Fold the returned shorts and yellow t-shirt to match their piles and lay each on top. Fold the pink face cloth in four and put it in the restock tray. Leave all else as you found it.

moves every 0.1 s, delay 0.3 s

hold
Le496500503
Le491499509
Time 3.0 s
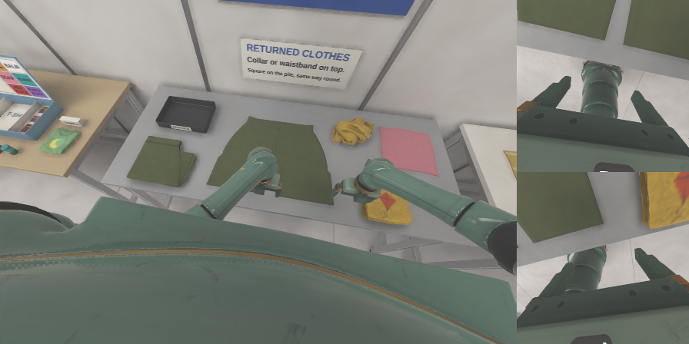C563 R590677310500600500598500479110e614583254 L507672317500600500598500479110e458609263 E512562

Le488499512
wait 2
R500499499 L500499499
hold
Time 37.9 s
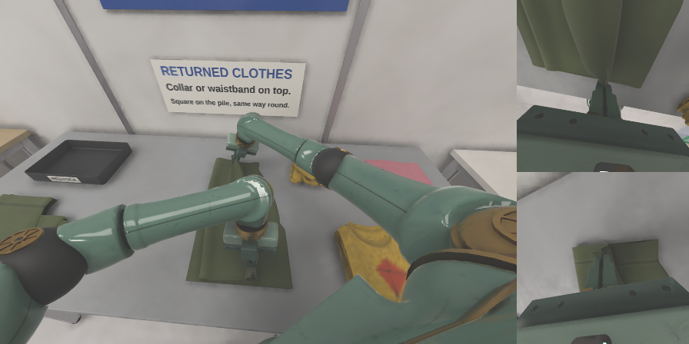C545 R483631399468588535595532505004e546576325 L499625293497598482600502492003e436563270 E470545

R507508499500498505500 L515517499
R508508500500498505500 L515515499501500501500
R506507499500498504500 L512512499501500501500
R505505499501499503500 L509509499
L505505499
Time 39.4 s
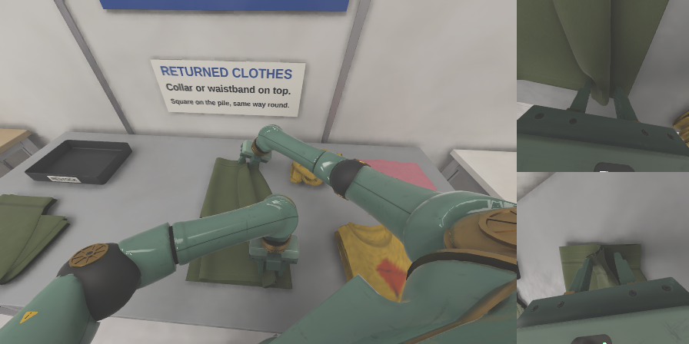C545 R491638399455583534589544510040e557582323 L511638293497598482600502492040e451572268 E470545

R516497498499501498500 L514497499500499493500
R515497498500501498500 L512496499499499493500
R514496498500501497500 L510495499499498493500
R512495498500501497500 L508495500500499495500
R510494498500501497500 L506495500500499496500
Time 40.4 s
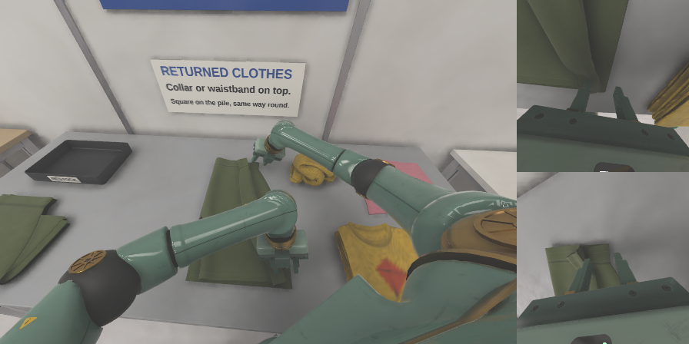C545 R505634397464587534593536507040e570581322 L521634293515597481599484496040e450574267 E470545

R506485496500501496500 L503486500500499497500
R505484496500501496500 L502485500499499497500
R505484495499501497500 L503484500
R504483495499501497500 L502483500500500498500
R503483496500501497500 L502483500500500498500
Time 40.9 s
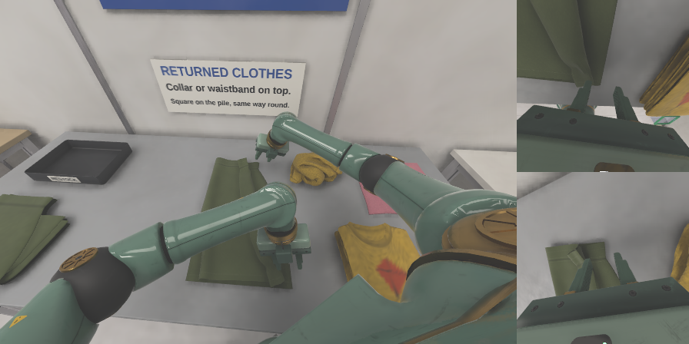C545 R509628395470589535595530505040e574578322 L523628293520596481598479497040e449573267 E470545

R501485496500501497500 L500486500500500498500
R501489497 L500489500500500498500
R501494498500501499500
hold
hold
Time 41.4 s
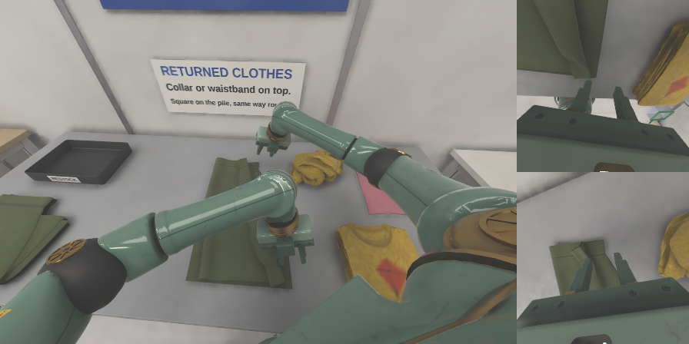C545 R511620393476590535597525503040e576575324 L523620293524595481597475497040e447569269 E470545

hold
R499497497499498499520 L492498501500498501519
R498496494497495497500 L483496502501495503500
R497494491496493495500 L473495503502493504500
R497494489496492495500 L467494503502492504500
R497493487495491495500 L463493504501491505500
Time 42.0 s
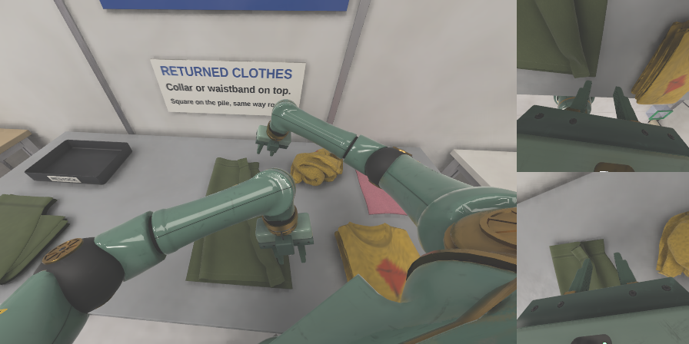C545 R511619393476591534597524503042e576574324 L522619293524595481597475498048e445569269 E470545

R496493486495491494500 L462493504501490505500
R496493487495491494500 L462494505502490506500
R495493487495491494500 L461494504502490506500e473491494
R496493487495490494500 L461495504501490506500
R496494487495490494500 L462495504501490505500
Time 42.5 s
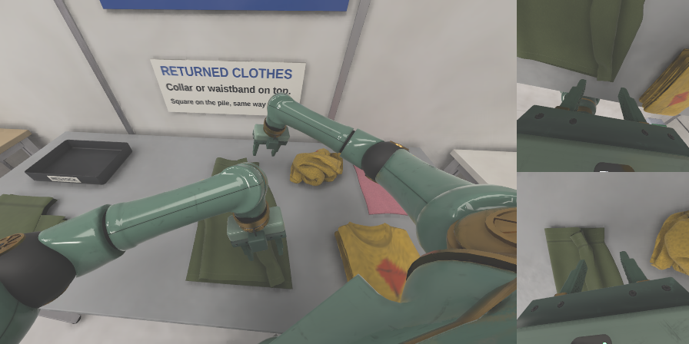C545 R509616387481595524597516516060e573572326 L506616296519597488598482513059e431564268 E470545

R496495487494491493500 L462495504502491505500
R496495486494491493500 L462495504502490506500
R495495486495491494500 L462496504502490506500
R496496486495491494500 L462497504502490506500
R495497486495491494500 L462498503501491505500
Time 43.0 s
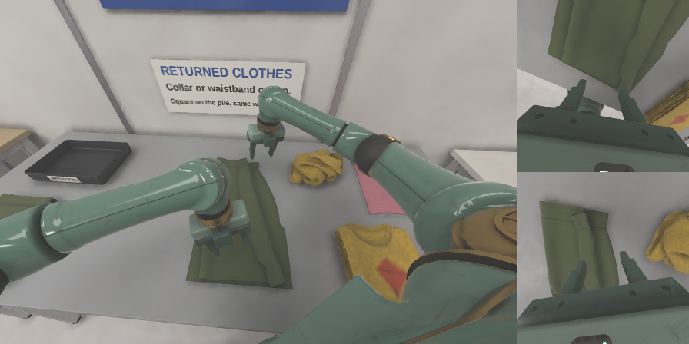C545 R507613380488599512595507531060e568569328 L485613298511599494595491530059e417558264 E470545

R495498487495491494500 L462498503501491505500e480495487
R495499487496493496500 L462499503501493504500
R495499487497495497500 L463500503501495503500
R495499487 L463500501
R493499487 L463499499
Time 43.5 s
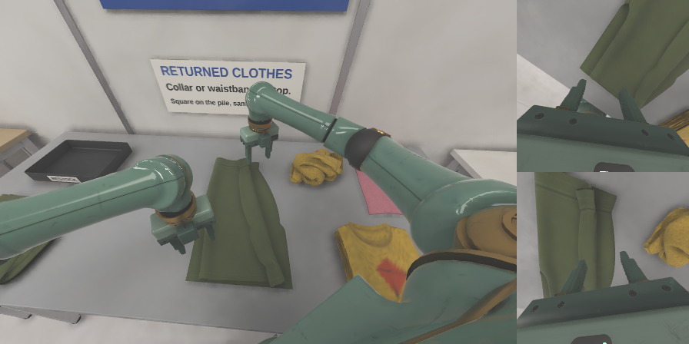C545 R504611373498600502589501546060e563566330 L465611300503600499589498546059e405553259 E470545

R493499487 L463499497
R493500487 L463500496
R492499487 L463500495
R492500487 L463500494
R492499487 L463500492e484503477
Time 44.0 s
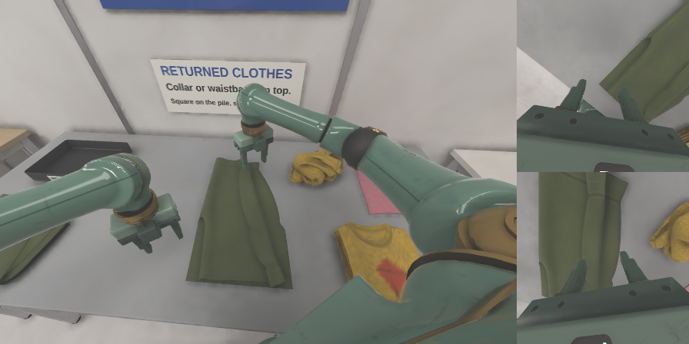C545 R501611367501600500587500550060e562566330 L446611301500600500587500550059e395552249 E470545

R492500487 L463500491e485503476
R491499487 L463500490e486501476
R491499486 L463499490e487500477
R491499486 L464500490
R492500488 L466500490
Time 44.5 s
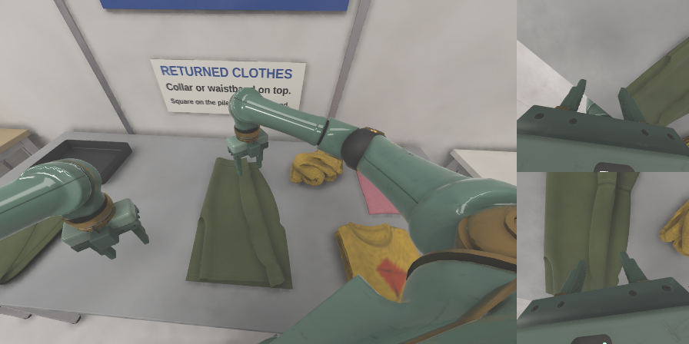C545 R496611360501600500587500550060e561566330 L424611297501600500587500550059e384553235 E470545

R493499490 L472500492
R495499492 L479499494500500501500
L489499497
hold
hold
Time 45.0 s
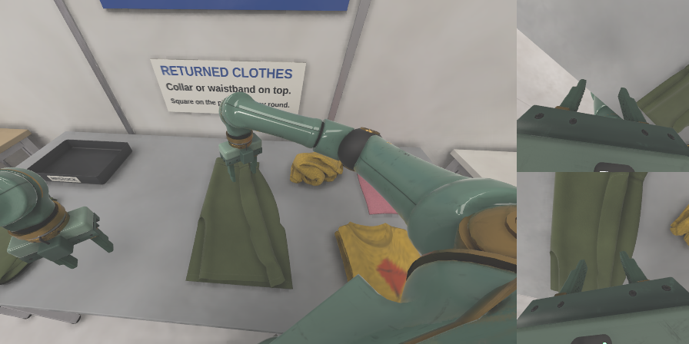C545 R492611354500600500587500550060e559566330 L407611293501600500587499550059e379553225 E470545

hold
B500500499
B500503493
B499508482
B499514469
B499519456
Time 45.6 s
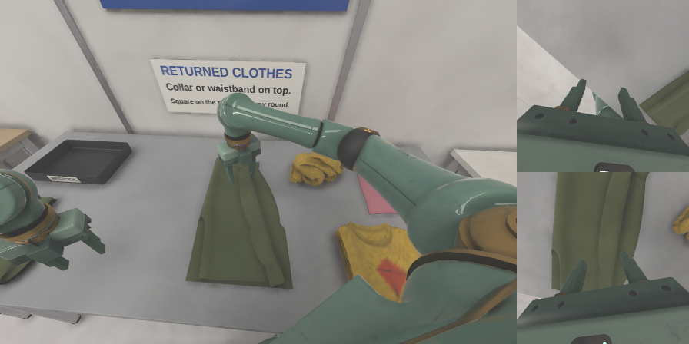C545 R491611353500600499587500550060e559566330 L405611292500600500587500550059e379553225 E470545

B499524445
B499528435
B499531428
B499533424
B499534422
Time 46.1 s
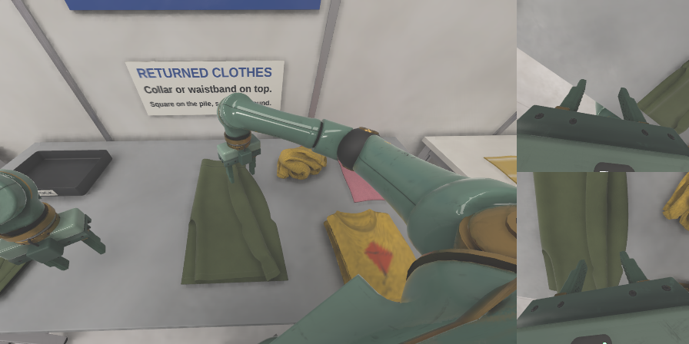C545 R491611353500600499587500550060e559566330 L405611292500600500587500550059e379553225 E470545

B500534422
B500533425
B499531430
B499527438
B499523448
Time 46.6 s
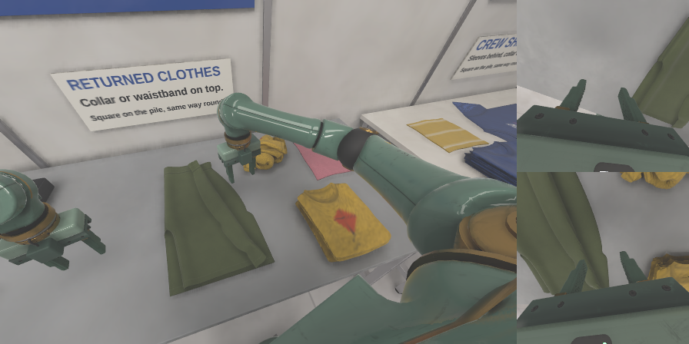C545 R491611353500600499587500550060e559566330 L405611292500600500587500550059e379553225 E470545

B499518459
B499512472
B500506486
hold
hold
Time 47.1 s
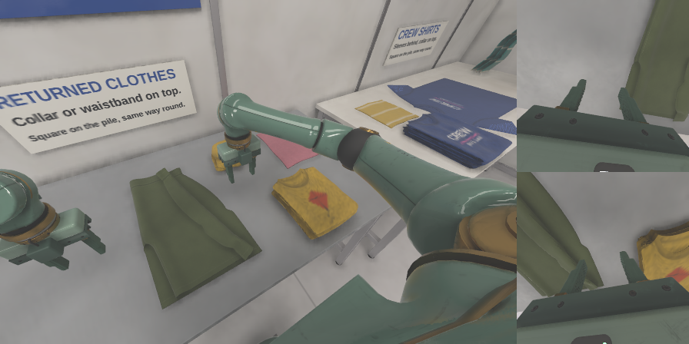C545 R492611353500600499587500550060e560566330 L405611292500600500587500550059e379553225 E470545

hold
hold
E504500
E524500
E555500
E585500
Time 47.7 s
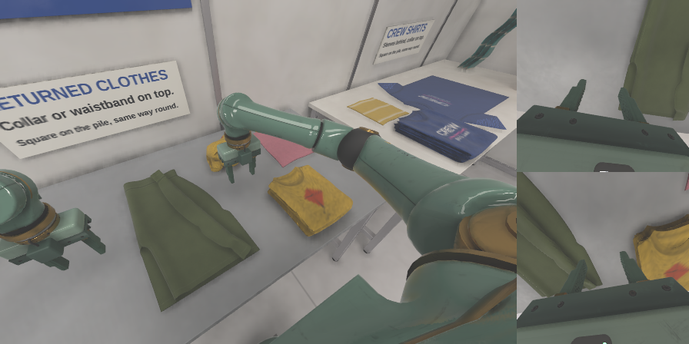C545 R491611353500600499587500550060e559566330 L405611292500600500587500550059e379553225 E470545

E601500
E595500
E568500
hold
hold
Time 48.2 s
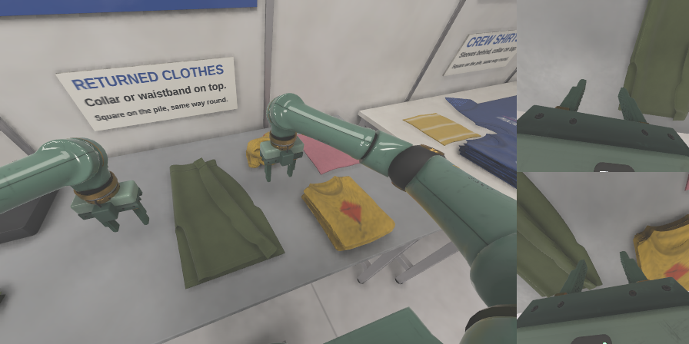C545 R528611351500600499597500524060e586566310 L428611317500600500597500523059e384553260 E486545

hold
hold
hold
hold
R494500500500503500540
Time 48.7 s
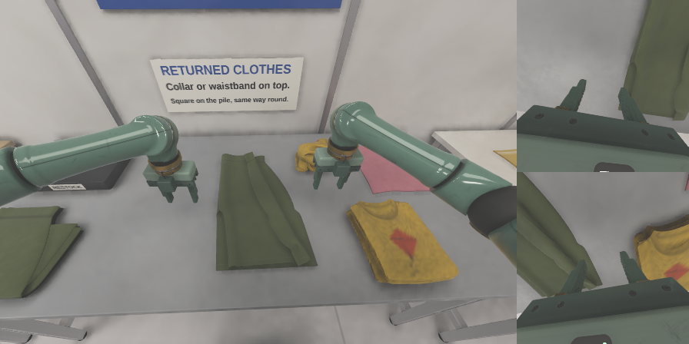C545 R556611342500600499600500500060e603566289 L451611332500600500600500500059e395553287 E500545

R488500501500506500540
R481500503500510500532
R478500504500513500500
R475500503501514500500
R475501503501514500500
R475502503501514500500
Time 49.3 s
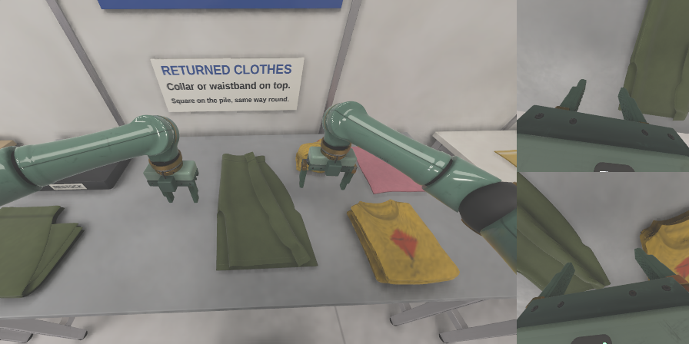C545 R549611343500600499599500487110e598565292 L451611332500600500600500500059e395553287 E500545

R475502504500514500500
R475503503500514500500
R476504503501515500500
R477505503501515500500
R477505503501514500500
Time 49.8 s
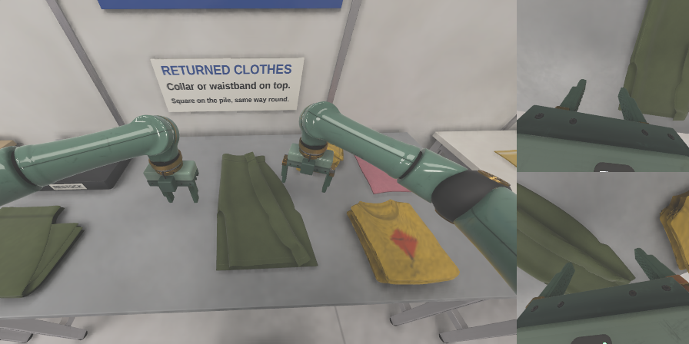C545 R537612345500600499593499464110e590564296 L451611332500600500600500500059e395553287 E500545

R477505503501514500500
R478506503501514500500
R478507503500514501500
R478508503500514501500e478505501
R479508503501514500500
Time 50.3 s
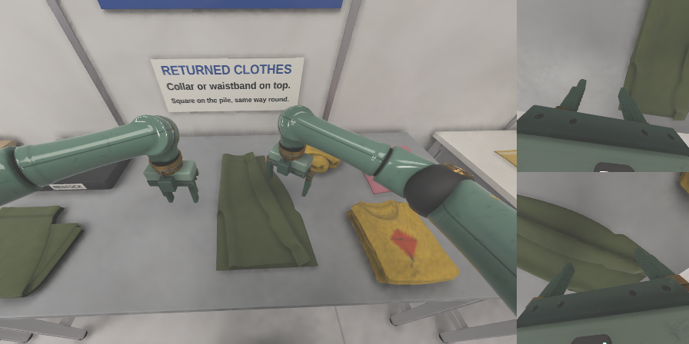C545 R525615347501600500580499441110e580564299 L451611332500600500600500500059e395553287 E500545

R479508503501515500500
R480509503501515500500
R480510503501514500500
R481513502501513500500
R481516502501512500500
